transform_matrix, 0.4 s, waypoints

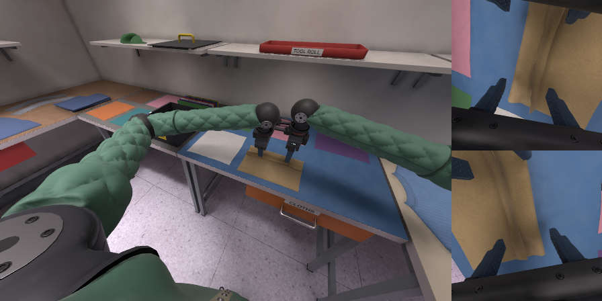R 706 -19 821, 11 -1 -99, 99 -4 11, 76. L 695 96 825, 35 -2 -94, -94 4 -35, 69. Base. Camera 140 35 1268, 69 31 -66, 41 -91 0
right matrix: 0.042 0.994 0.106 0.706 0.999 -0.041 -0.007 -0.019 -0.003 0.106 -0.994 0.821; gripper: 0.076
left matrix: -0.046 -0.937 0.345 0.695 -0.999 0.043 -0.018 0.096 0.002 -0.346 -0.938 0.825; gripper: 0.069
base: 0.000 0.000 0.000

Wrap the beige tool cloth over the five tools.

right matrix: 0.050 0.999 0.001 0.714 0.999 -0.050 -0.003 -0.016 -0.003 0.001 -1.000 0.816; gripper: 0.082
left matrix: -0.046 -0.998 0.052 0.716 -0.999 0.046 -0.002 0.094 0.000 -0.053 -0.999 0.818; gripper: 0.080
